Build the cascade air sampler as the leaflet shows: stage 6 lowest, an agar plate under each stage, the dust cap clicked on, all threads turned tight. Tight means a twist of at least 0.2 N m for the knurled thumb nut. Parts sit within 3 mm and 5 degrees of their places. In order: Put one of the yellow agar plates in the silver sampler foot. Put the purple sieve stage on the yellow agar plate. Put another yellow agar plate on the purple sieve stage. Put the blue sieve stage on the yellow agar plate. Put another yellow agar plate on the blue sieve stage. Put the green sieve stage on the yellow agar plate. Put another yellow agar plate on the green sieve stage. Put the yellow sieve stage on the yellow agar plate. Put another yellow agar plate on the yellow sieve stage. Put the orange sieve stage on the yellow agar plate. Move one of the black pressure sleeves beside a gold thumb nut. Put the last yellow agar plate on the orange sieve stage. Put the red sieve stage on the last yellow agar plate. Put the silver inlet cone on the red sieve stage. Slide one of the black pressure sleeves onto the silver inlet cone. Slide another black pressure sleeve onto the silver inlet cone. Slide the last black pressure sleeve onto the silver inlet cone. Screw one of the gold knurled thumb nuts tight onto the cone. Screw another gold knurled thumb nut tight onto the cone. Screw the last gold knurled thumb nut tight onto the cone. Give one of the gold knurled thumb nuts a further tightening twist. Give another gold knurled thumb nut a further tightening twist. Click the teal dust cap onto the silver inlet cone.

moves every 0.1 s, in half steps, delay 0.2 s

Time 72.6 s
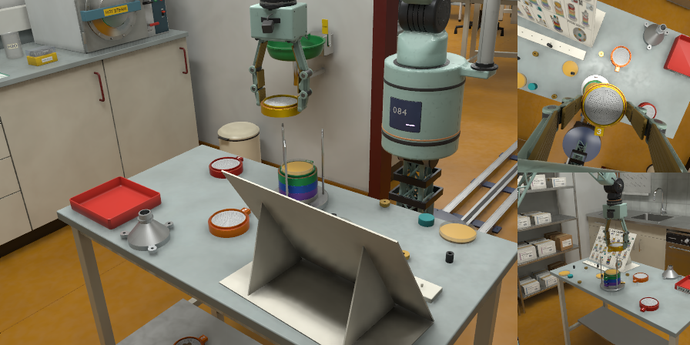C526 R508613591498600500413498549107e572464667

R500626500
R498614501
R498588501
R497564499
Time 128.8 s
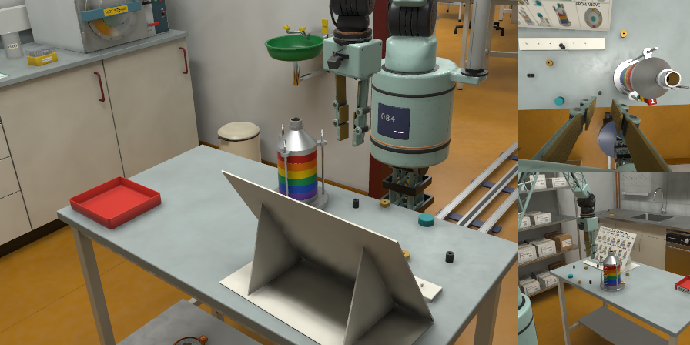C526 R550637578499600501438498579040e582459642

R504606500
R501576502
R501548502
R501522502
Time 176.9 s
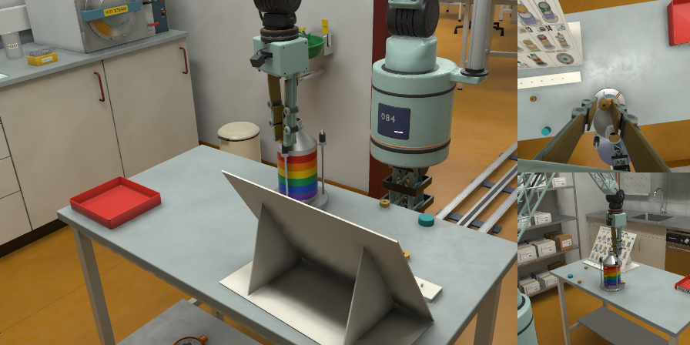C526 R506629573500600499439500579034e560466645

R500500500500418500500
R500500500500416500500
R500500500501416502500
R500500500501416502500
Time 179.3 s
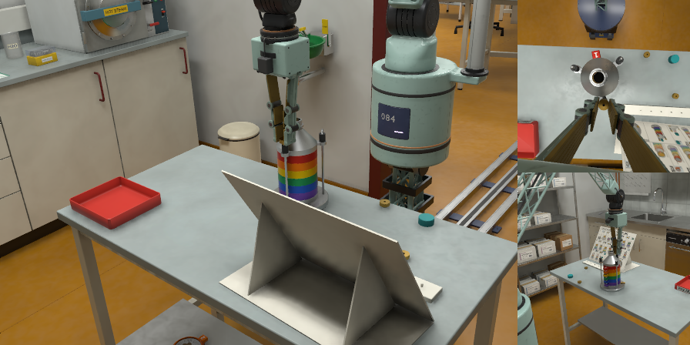C526 R506629574500600500568500427024e560467644

hold
R500500500500534500500
R500500500500566500500
R500500500500584500500
R500500500500584500500
R500500500500584500500
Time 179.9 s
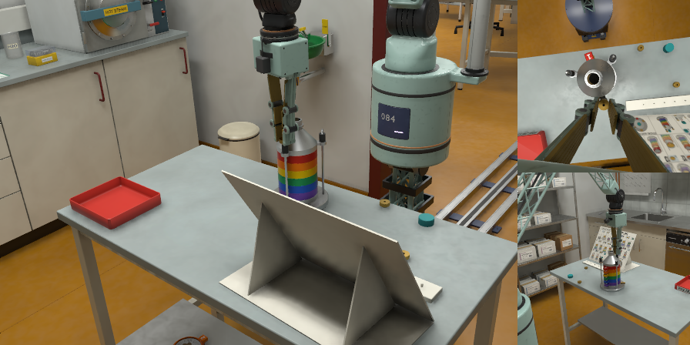C526 R506629574500600500550500413024e560467644

R499500498500584500500
R499500498500584500500
R499500498500584500500
R500500500500584500500
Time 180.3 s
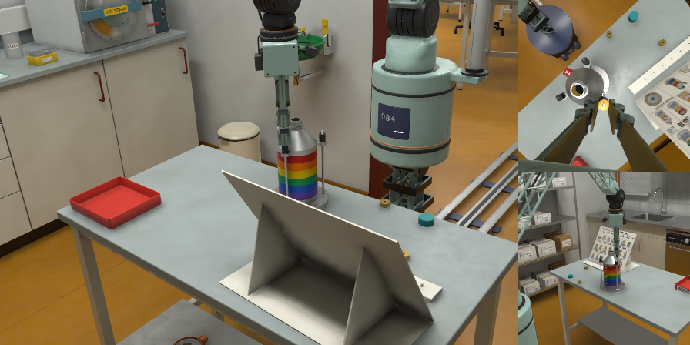C526 R506629574500600500491500400024e560467644

R500500500500584500500
R499500498500584500500
R499500498500584500500
R499500498500584500500
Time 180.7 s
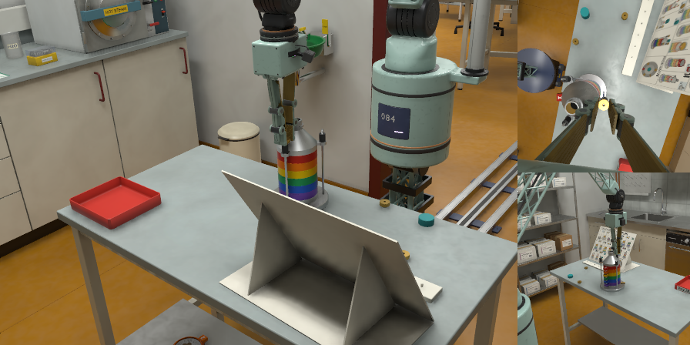C526 R506629574500600500436500423024e560467644

R499500498500584500500
R499500498500584500500
R499500498500584500500
R499500498500584500500
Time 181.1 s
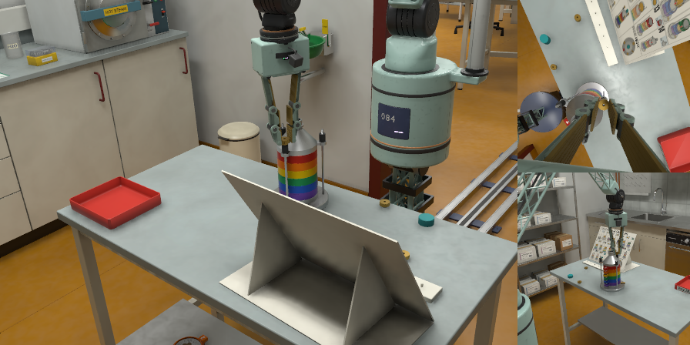C526 R506629574500600500404500473024e560467644

R499500498500584500500
R499500498500584500500
R499500498500582500500
R499500498500582500500
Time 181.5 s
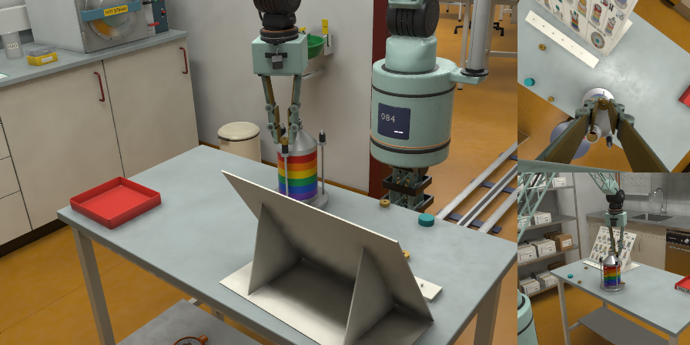C526 R506629574500600500406500533024e560467645

R499500498500584500500
R499500498500584500500
R499500498500584500500
R499500498500584500500
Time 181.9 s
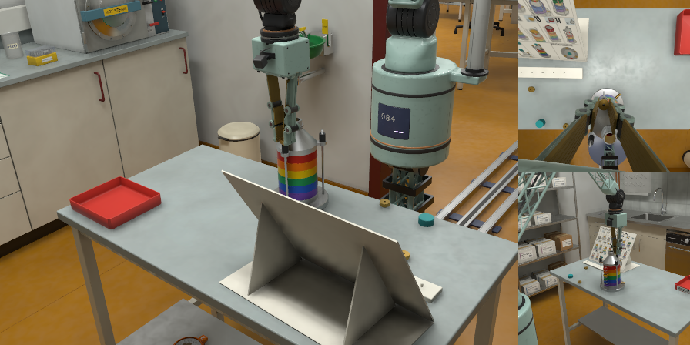C526 R506629574500600500441500581024e560467644

R499500498500584500500
R499500498500584500500
R499500498500584500500
R499500498500584500500
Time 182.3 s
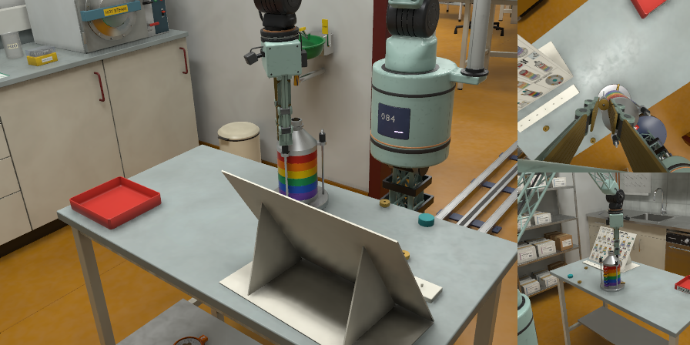C526 R506629574500600500497500600024e560467644

R499500498500584500500
R499500498500584500500
R499500498500584500500
R499500498500584500500
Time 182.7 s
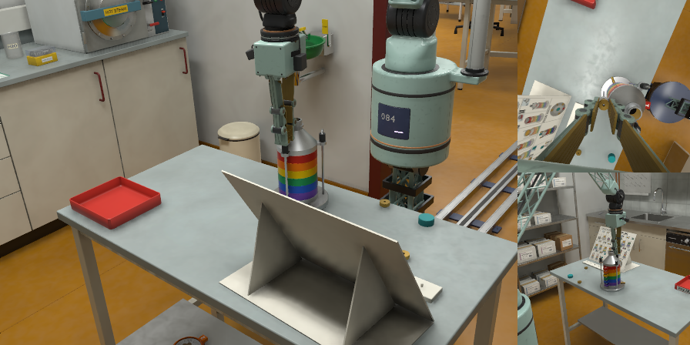C526 R506629574500600500555500584024e560467644

R499500498500584500500
R499500498500584500500
R500500500500584500500
R500500500500584500500
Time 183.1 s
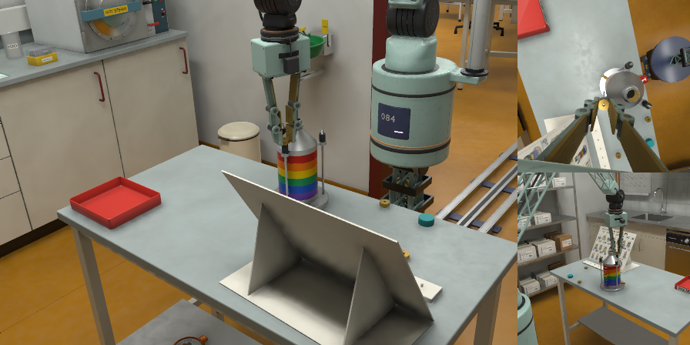C526 R506629574500600500593500538024e560467644

R500500500500584500500
R499502498500582500500
R499500498500558500500
hold
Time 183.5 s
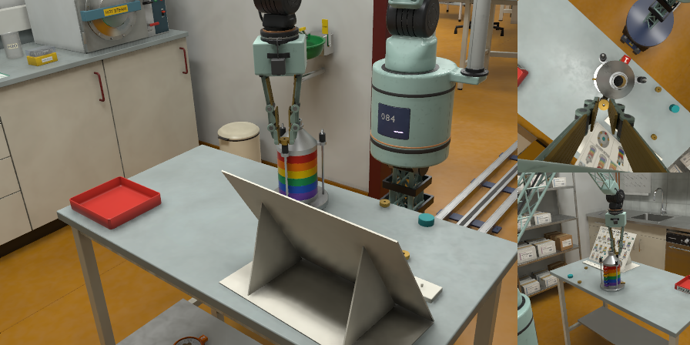C526 R506629574500600500598500478024e560467644

R500500500500504500500
hold
R500500500500500500510
hold
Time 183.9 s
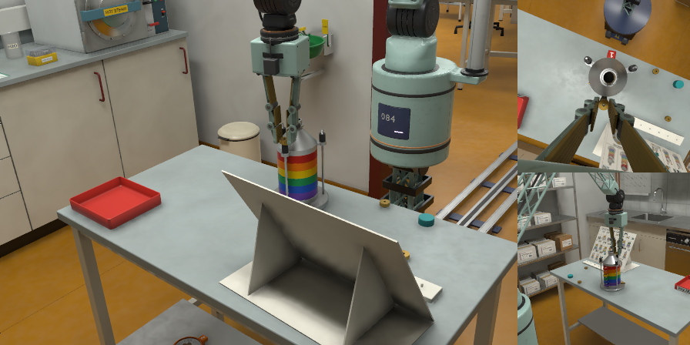C526 R506629574500600500589500454024e560467644

hold
hold
R500500500500496500500
R500500500500472500500
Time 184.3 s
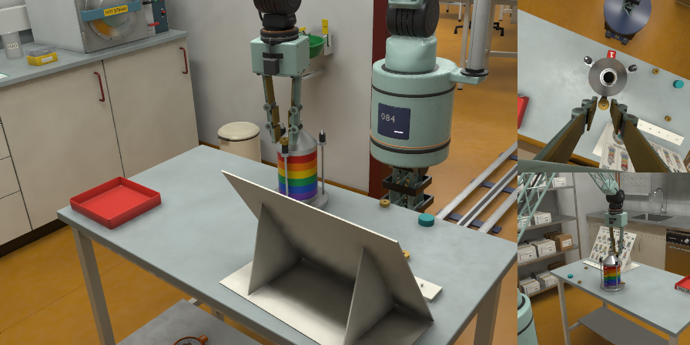C526 R506629574500600500589500454034e560467644

R500500500500440500500
R500500500500420500500
R500500500500416500500
R500500500500416500500
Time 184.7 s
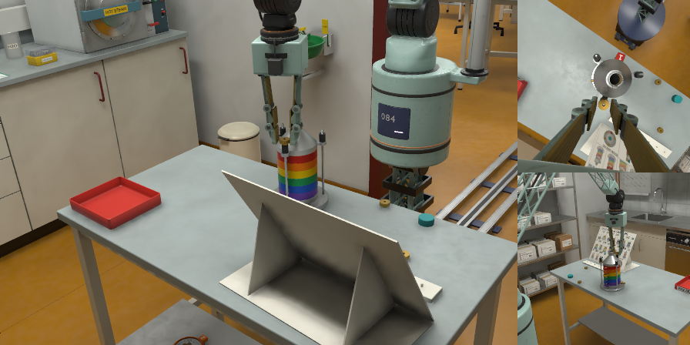C526 R506629574500600500598500480034e560467644

R500500500500416500500
R500500500500416500500
R500500500500416500500
R500500500500416500500
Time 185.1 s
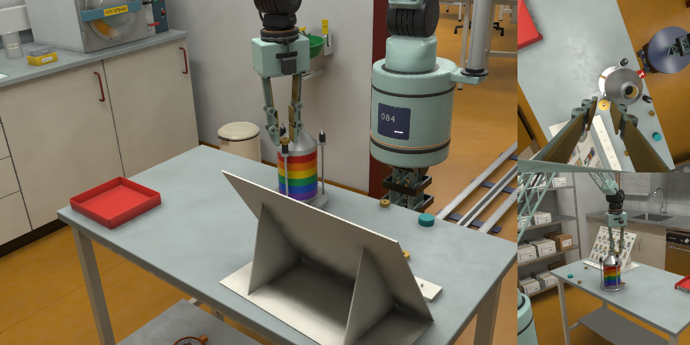C526 R506629573500600500592500540034e560467644

R500500500500416500500
R500500500500416500500
R500500500500416500500
R500500500500416500500
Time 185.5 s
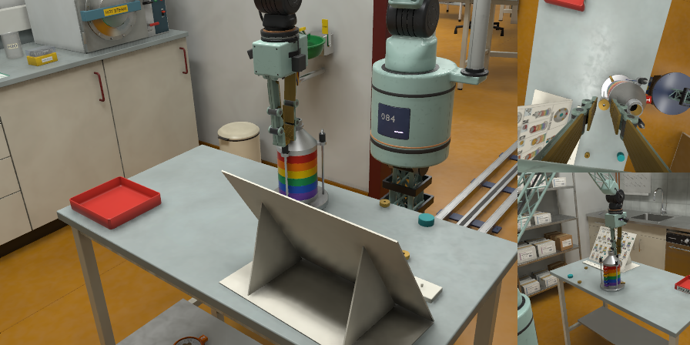C526 R506629573500600500553500585034e560467644

R500500500500416500500
R500500500500418500500
R500500500500418500500
R500500500500416500500
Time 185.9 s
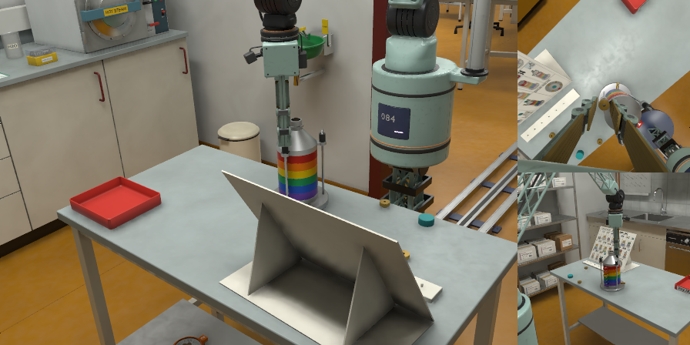C526 R506629573500600500495500600034e560467644

R500500500500416500500
R500500500500416500500
R500500500500416500500
R500500500500416500500
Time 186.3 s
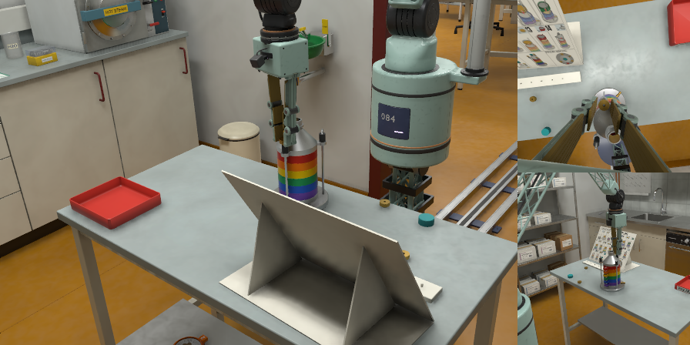C526 R506629573500600500439500580034e560467644

R500500500500416500500
R500500500500416500500
R500500500501416502500
R500500500501416502500
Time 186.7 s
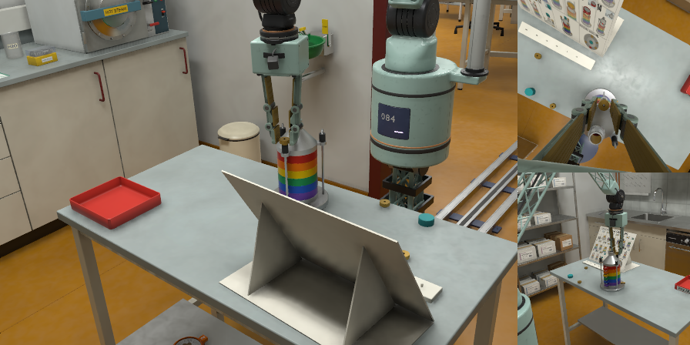C526 R506629573500600500405500531034e560467644

R500500500500416500500
R500500500500416500500
R500500500500418500500
R500500500500416500500
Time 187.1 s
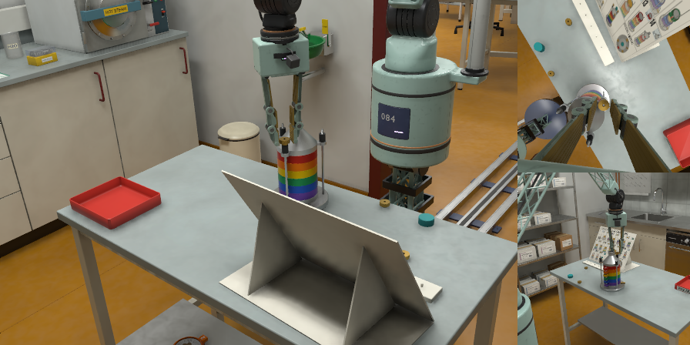C526 R506629573500600500404500471034e560467644

R498500501500416500500
R500500500500416500500
R502500499500418500500
R500500500500418500500
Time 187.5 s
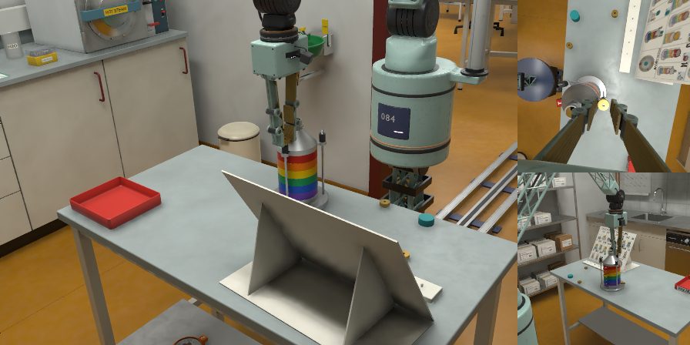C526 R506629573500600500438500422034e560467644

R500500500500416500500
R500500500500416500500
R500500500500416500500
R500500500500416500500
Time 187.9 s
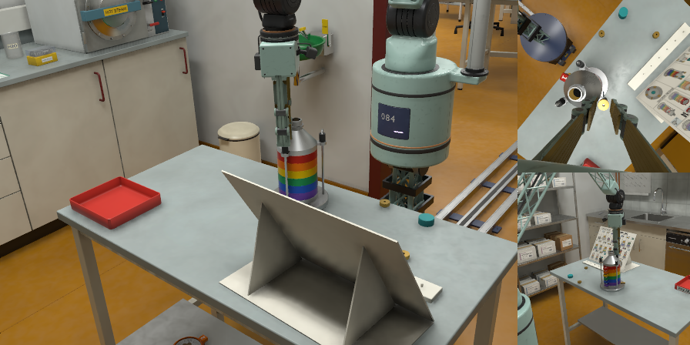C526 R506629573500600500493500400034e560467644

R500500500500416500500
R500500500500416500482
R500500500500438500500
R500500500500470500500
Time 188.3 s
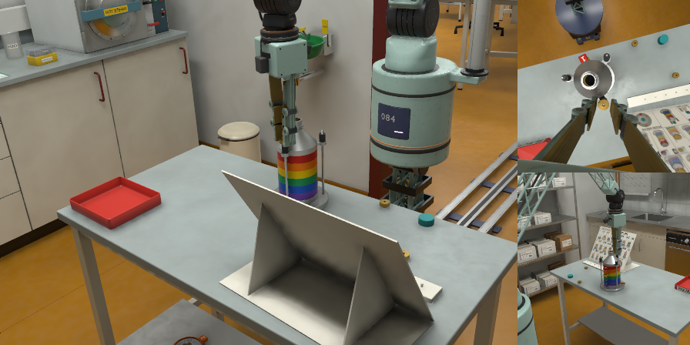C526 R506629573500600500551500414034e560467644

hold
hold
hold
hold
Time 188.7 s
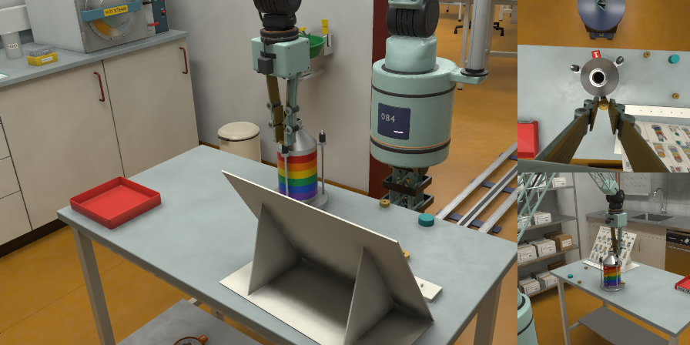C526 R506629574500600500568500427026e560467644

hold
R500500500500534500500
R500500500500568500500
R500500500500584500500
R499500498500584500500
R499500498500584500500
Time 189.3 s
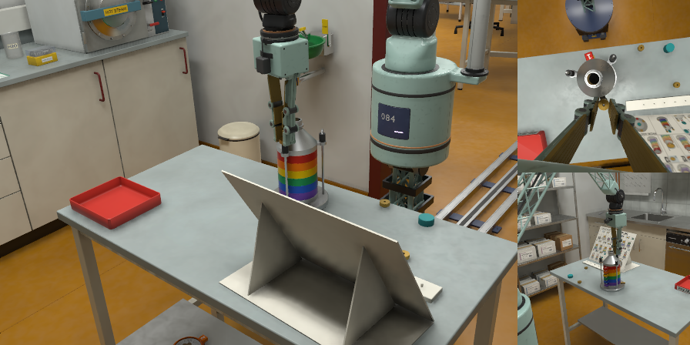C526 R506629574500600500550500413025e560467644

R499500498500584500500
R500500500500584500500
R500500500500584500500
R499500498500584500500
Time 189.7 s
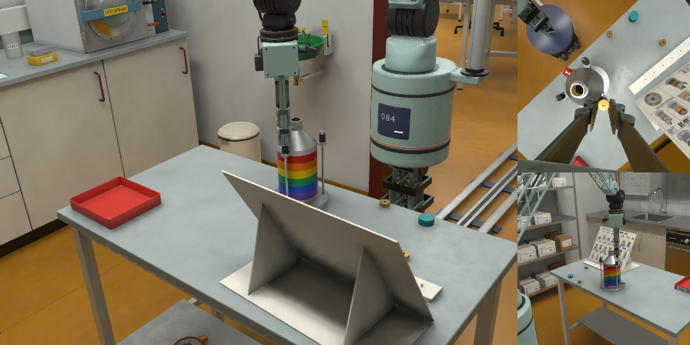C526 R506629574500600500491500400025e560467644

R499500498500584500500
R499500498500584500500
R499500498500584500500
R499500498500584500500
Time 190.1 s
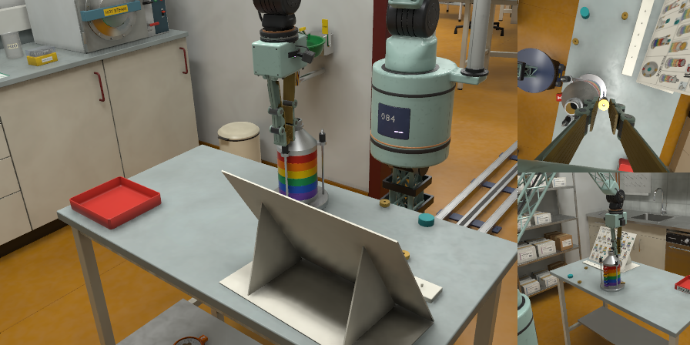C526 R506629574500600500436500423025e560467644

R499500498500584500500
R499500498500584500500
R499500498500584500500
R499500498500584500500
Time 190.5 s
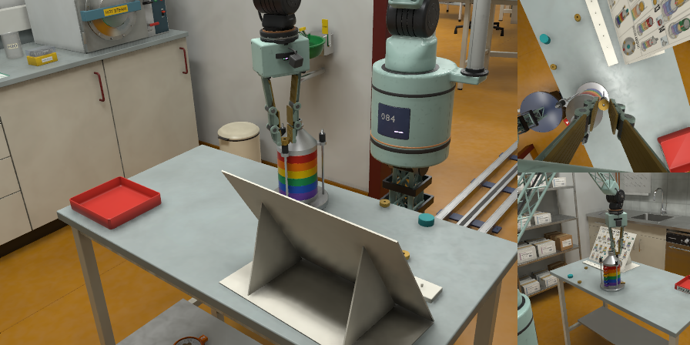C526 R506629574500600500404500473025e560467644

R499500498500584500500
R499500498500584500500
R499500498500584500500
R499500498500584500500
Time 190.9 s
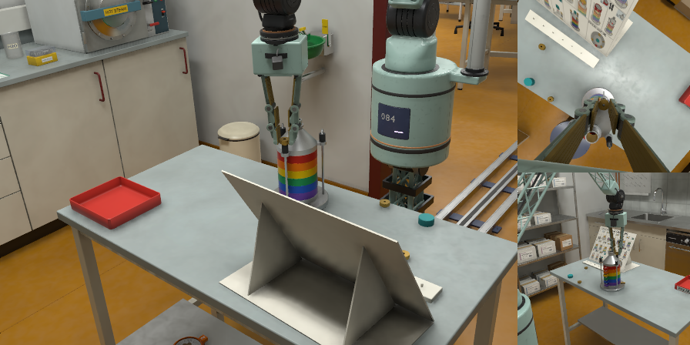C526 R506629574500600500406500533025e560467644

R499500498500584500500
R499500498500584500500
R499500498500584500500
R499500498500582500500
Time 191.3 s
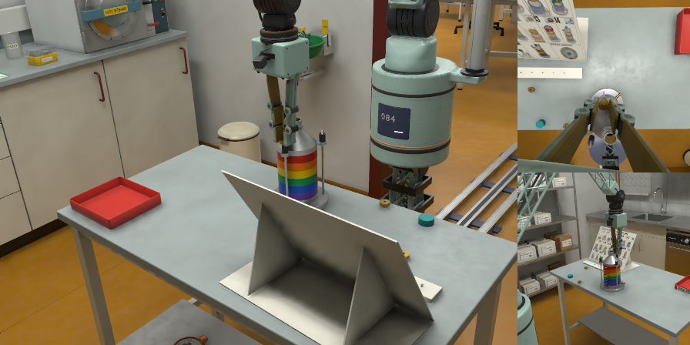C526 R506629574500600500441500581025e560467644

R499500498500582500500
R499500498500584500500
R499500498500584500500
R499500498500584500500
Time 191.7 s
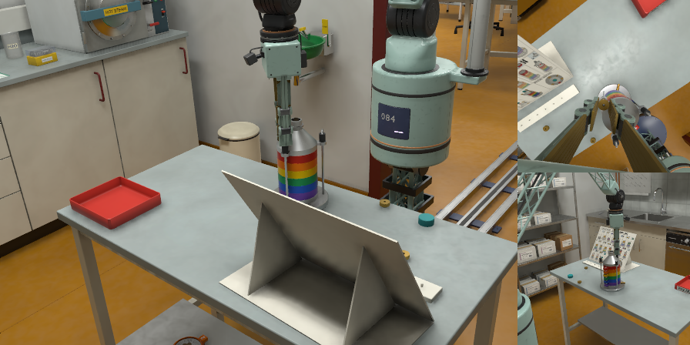C526 R506629574500600500497500600025e560467644

R499500498500584500500
R499500498500584500500
R499500498500584500500
R499500498500584500500
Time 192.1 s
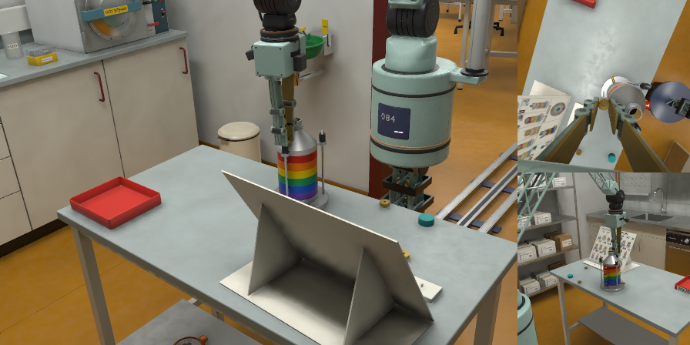C526 R506629574500600500555500584025e560467644

R499500498500584500500
R499500498500584500500
R499500498500584500500
R499500498500584500500
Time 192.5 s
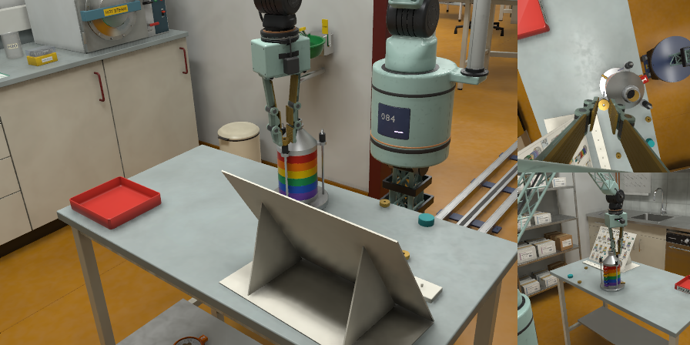C526 R506629574500600500593500538025e560467644

R500500500500584500500
R500500500500582500500
R500500500500556500500
R499500498500524500500
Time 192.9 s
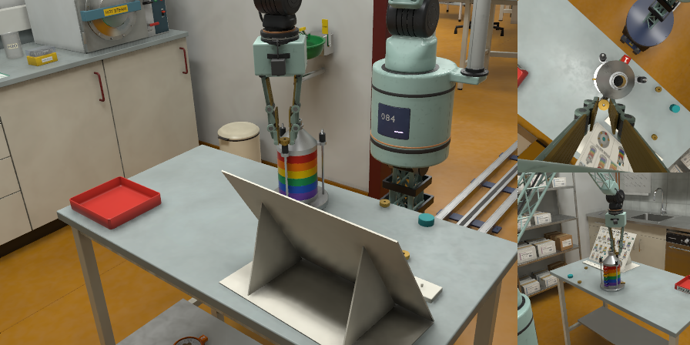C526 R506629574500600500598500478025e560467644

hold
hold
R500500500498500501510
R500500500498500501508
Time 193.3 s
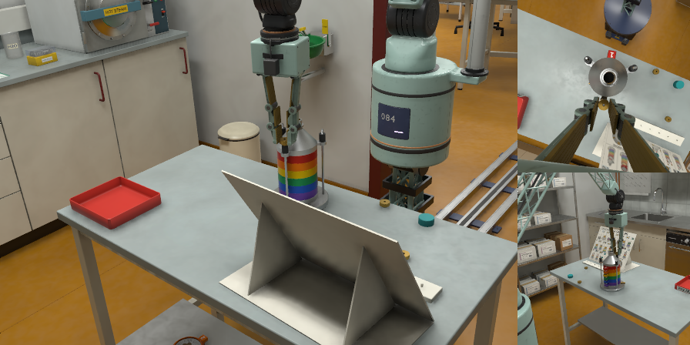C526 R506629574500600501589500454025e560467644

R500500500500500500500
hold
hold
R500500500
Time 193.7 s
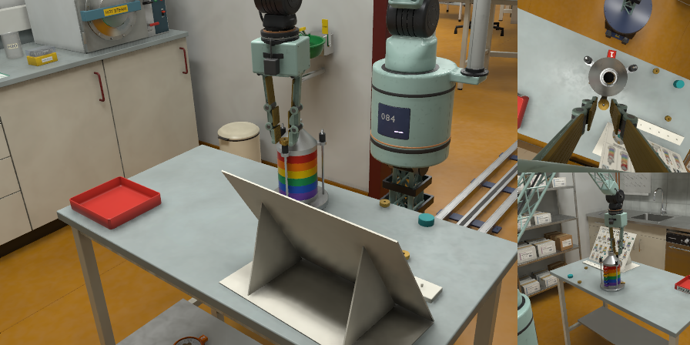C526 R506629573500600500589500454034e560467644

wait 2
R500480500
R504460500500498500500
R526434501500484500500
R552432502500466500503
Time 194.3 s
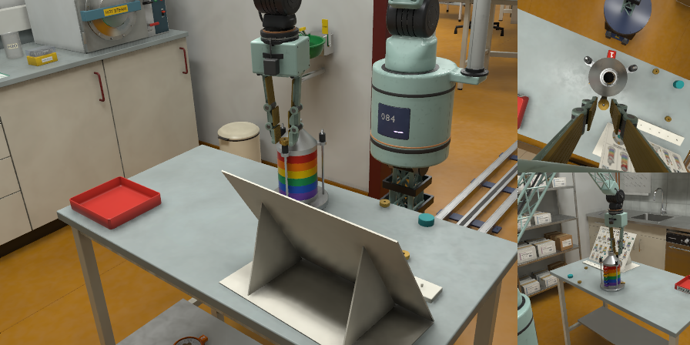C526 R506629573500600500589500454034e560467645

R582466503500446500500
R602510504502434499504
R600546503502424499500
R589558503501420497500
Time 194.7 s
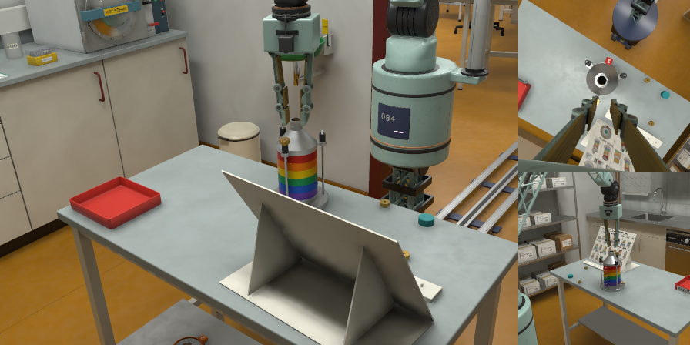C526 R516617574499600499597501475034e569459650

R581568504501418497500
R582578503501420497503
R585584504501420497500
R585584504499420498500
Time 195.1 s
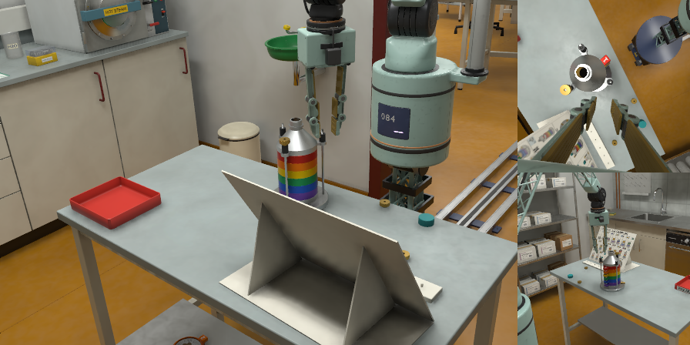C526 R535628574499600500595501530038e576459646

R587584503499418496500
R588584505499420498503
R583582505499420498500
R579582504501424497500
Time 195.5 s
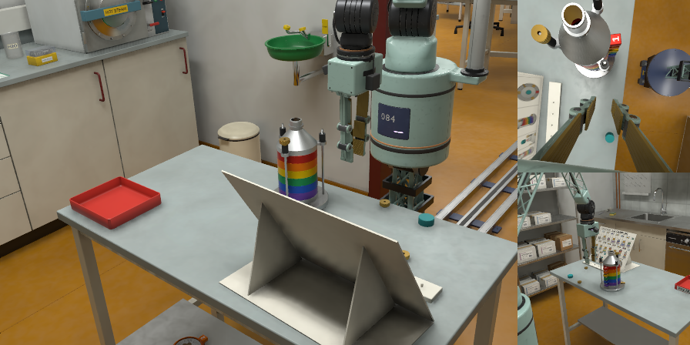C526 R552645575499600500563501578041e581464636

R562574504500438496500
R544568503499458496500
R526552501499480496500
R513536501499494498500
